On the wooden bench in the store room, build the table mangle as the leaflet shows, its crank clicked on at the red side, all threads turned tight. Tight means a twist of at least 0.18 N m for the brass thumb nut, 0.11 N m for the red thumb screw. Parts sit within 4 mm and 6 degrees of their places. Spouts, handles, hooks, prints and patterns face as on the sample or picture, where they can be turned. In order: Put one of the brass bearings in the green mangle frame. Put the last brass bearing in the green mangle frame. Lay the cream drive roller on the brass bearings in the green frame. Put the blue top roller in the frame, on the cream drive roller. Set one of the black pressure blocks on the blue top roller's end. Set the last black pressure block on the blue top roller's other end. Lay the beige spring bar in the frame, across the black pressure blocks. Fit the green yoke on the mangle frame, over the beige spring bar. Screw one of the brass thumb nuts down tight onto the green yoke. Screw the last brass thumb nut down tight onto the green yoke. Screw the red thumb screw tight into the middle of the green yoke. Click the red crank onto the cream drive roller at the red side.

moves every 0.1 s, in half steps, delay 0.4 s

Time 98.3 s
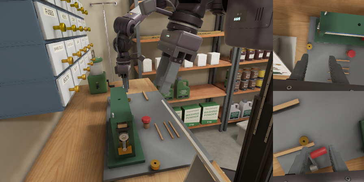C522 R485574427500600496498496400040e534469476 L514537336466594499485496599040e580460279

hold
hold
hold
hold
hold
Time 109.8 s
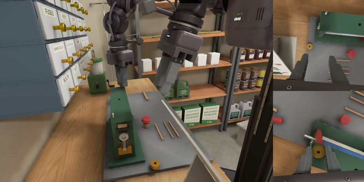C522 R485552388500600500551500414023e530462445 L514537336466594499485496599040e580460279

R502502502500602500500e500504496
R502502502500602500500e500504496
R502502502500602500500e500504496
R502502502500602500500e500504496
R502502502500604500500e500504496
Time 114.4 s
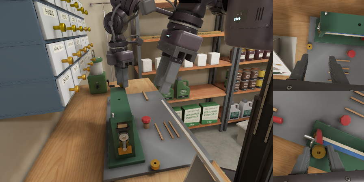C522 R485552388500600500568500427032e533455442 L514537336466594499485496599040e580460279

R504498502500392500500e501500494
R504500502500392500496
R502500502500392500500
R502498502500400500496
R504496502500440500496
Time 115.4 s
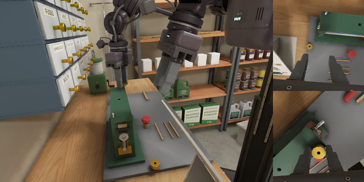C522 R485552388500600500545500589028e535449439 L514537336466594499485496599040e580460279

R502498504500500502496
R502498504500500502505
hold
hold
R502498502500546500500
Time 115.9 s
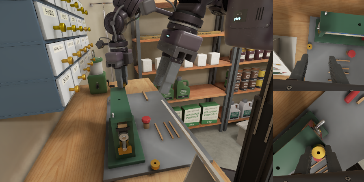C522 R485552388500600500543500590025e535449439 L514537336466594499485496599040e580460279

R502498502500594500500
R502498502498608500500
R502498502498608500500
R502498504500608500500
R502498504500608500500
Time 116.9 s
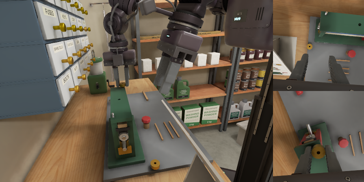C522 R485552388500600500599500483025e531458443 L514537336466594499485496599040e580460279

R502498502500606500500e501502494
R502498502500606500500e501504494
R502498502500608500500e501502494
R502498502500608500500e501502494
R502498502500608500500e500504496
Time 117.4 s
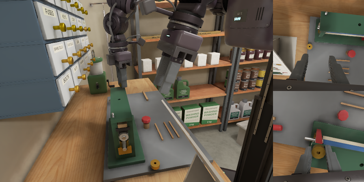C522 R485552388500600500535500406025e530462445 L514537336466594499485496599040e580460279

R502498502500608500500e500504496
R502498502500608500500e501502494
R502496502500608502500e500502496
R502496502500608502500e500502496
R502496502498608500500e501498494
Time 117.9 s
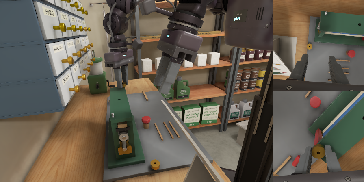C522 R485552388500600500437500422025e530462445 L514537336466594499485496599040e580460279

R502496502498608500500e499504494
R502496502500608500500e501502494
R502496502500608500500e501500492
R502496502500608500500e499506492
R502496502500608500510e501502494
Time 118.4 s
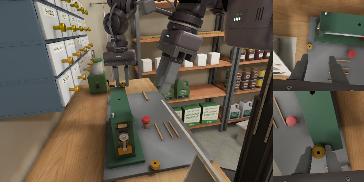C522 R485553388500600500401500515025e530462445 L514537336466594499485496599040e580460279

R502496502500608500507
R502496502500600500500e496518496
R504500504500562500500
R504500502
hold
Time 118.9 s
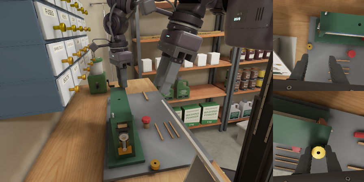C522 R485553388500600500463500593026e530462445 L514537336466594499485496599040e580460279

R504498502500500500500
hold
hold
hold
hold
hold
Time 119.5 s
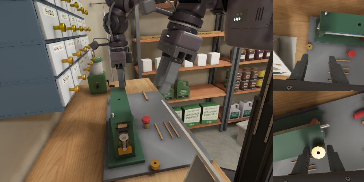C522 R485552388500600500501500600032e530464445 L514537336466594499485496599040e580460279

R504498502
hold
R504498502
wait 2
R504500502498454502500
R504500502500408502500
R502498504500394500500e508474485
R504498500500392500500
R504498502500392500500
R502498502500392500500
R502498502500392500500
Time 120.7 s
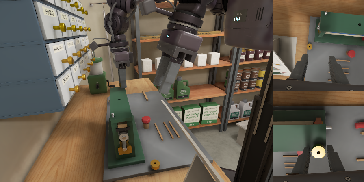C522 R485552388499600500467500594032e530463445 L514537336466594499485496599040e580460279

R504498504500392500500
R504498504500392502500e503494492
R502498502500392502500e498508496
R502500502500392500500e496512496
R502500504500392500500e499506494
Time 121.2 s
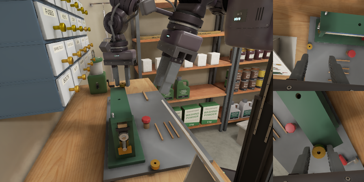C522 R485552388500600500402500518032e532456442 L514537336466594499485496599040e580460279

R502498502500392500500e501502492
R504498502500392500500e499506494
R504498502500392502500e498504496
R504500502500392502500e501500494
R502498504500392500500e501502492
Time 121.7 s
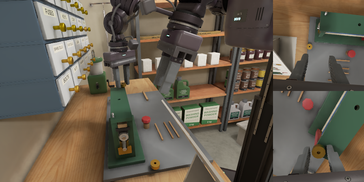C522 R485552388500600500435500424032e533455442 L514537336466594499485496599040e580460279

R502498502500392500500e499506492
R502498502500392500500e499506494
R504500502500392500500e498506496
R504500502500394500500e499506494
R502498502500394500500e499506492
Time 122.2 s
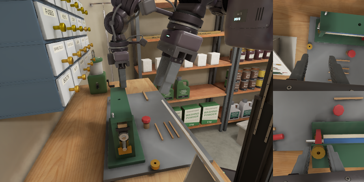C522 R485552388500600500542500409032e533454442 L514537336466594499485496599040e580460279

R502498502500392500500e499506492
R504500502500392500500e500504498
R504500504500392500500
R502498504500392500496
R504496502500392500500
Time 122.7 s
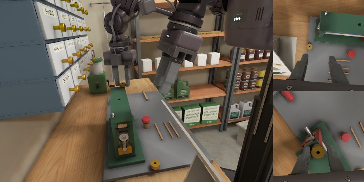C522 R485552388500600500600500490032e533455442 L514537336466594499485496599040e580460279

R504498502500400500496
R502498502500438500496e503496490
R502498502498480500500
R502500504498498500496
hold
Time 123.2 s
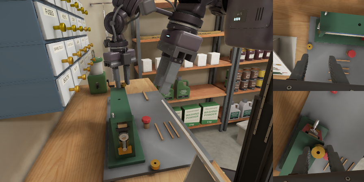C522 R485552388500600500559500581028e536449439 L514537336466594499485496599040e580460279

R502498504500500500496
hold
R502498504500502502496
R502498504500502502505
R502498504500500500500
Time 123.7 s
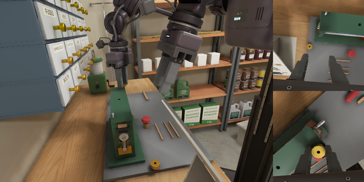C522 R486552388500600499543500590025e535449439 L514537336466594499485496599040e580460279

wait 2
R502498502500544500500
R502498502500586500500
R502498504500598500500
R502498504500600500500
R504498504500602500500
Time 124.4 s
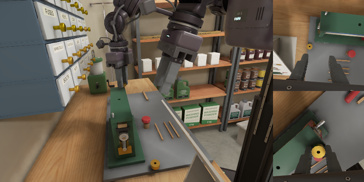C522 R486552388500600499543501590025e535449439 L514537336466594499485496599040e580460279

R504498500500600500505
R504498500498600500500
R504498502498600500500
R504498502500600500500
R504498502500600500500e496516496
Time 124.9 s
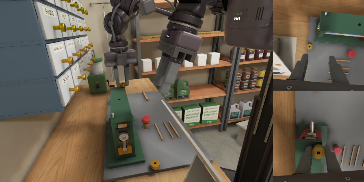C522 R485552388500600500599500511024e532457443 L514537336466594499485496599040e580460279

R502498502500600500500e501504492
R502498502500600500500e501502492
R502498502500600500500e501502492
R502498502498602500500e499504494
R502498502498602500500e500500496
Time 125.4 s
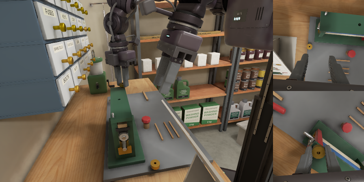C522 R485552388500600500572500431024e530462445 L514537336466594499485496599040e580460279

R502498502500600500500
R502498502500600500500e499508492
R502498502500600500500e502498496
R502498502500602500500e500504496
R504498504500602500500e500502496
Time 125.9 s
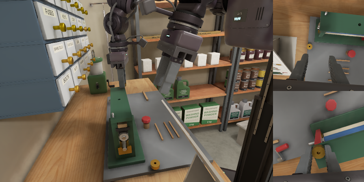C522 R485552388500600500474500403024e530462445 L514537336466594499485496599040e580460279

R504498504500600500500e500502496
R504498504500600500500e499506494
R504498504500600500500e501502494
R504496504500600500500e499506492
R504496504500600500500e500502496
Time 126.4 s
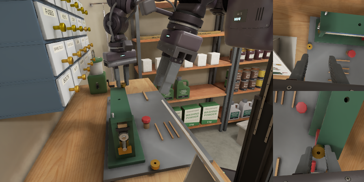C522 R485552388500600500406500467024e530462445 L514537336466594499485496599040e580460279

R504496504500594500500e501498492
R504496502500558500500
R504496502500520500500
hold
hold
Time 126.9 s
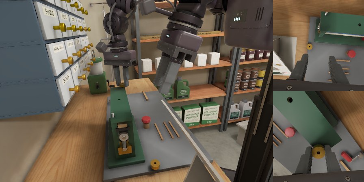C522 R485552388500600500419500558024e530462445 L514537336466594499485496599040e580460279

hold
hold
hold
R506494503
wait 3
R506494503500544500500e501500490
R506494503500588500500e501502494
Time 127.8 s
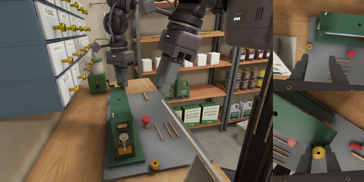C522 R485552388500600500430500571024e530462445 L514537336466594499485496599040e580460279

R506494503500600500500
R506494503500594500500
R506494503500560500500
hold
hold
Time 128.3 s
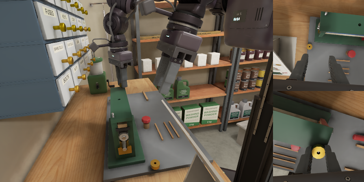C522 R485552388500600500465500594024e530463445 L514537336466594499485496599040e581460279

hold
R506494503498500500510
R506494503500500500509
R506494503500500500500
hold
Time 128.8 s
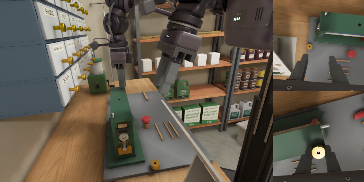C522 R485552388500600500500500600024e530465446 L514537336466594499485496599040e581460279

hold
hold
hold
hold
R502500502500476500500
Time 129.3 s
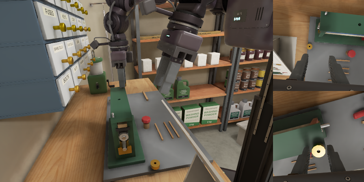C522 R486552388500600500501500600033e530465446 L514537336466594499485496599040e580460279

R504498502500436500500e505482488
R504498502500410500500
R504496502500400502500
R504498502500398500500
R502500504500400500500e508478483
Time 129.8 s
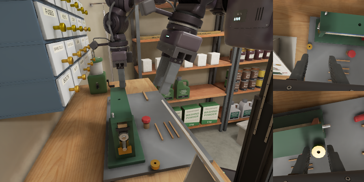C522 R485552388500600500486500599033e530465446 L514537336466594499485496599040e580460279

R502498502500400500500
R502498502500400500500
R504498502500400500500
R504498502500400502500e501496492
R502498502500400502500e498506496
